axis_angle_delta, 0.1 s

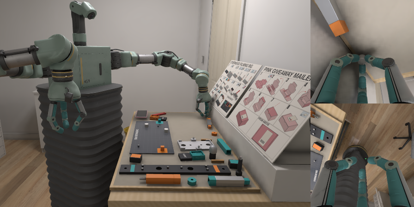R 355 -357 202, -1 0 -100, -86 -51 1, 32, tips 0 -24 146, 21 12 146, -21 12 147. L 519 544 36, 12 7 -99, -85 -51 -14, 15, tips 0 15 146, 14 -8 146, -14 -8 146. Base. Camera 935 -778 455, -50 83 -25, 86 52 1

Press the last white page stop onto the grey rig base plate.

right position: 0.0 0.0 0.0; thumb: 0.0 0.0 0.0; index: 0.0 0.0 0.0; middle: 0.1 0.0 0.0
left position: -0.6 -1.3 1.7; rotation: -0.11 0.04 0.99 4.5; gripper: 0.1; thumb: 0.0 -1.1 -0.5; index: -1.5 0.8 -0.9; middle: 1.6 0.8 -0.9
base: 0.0 0.0 0.0
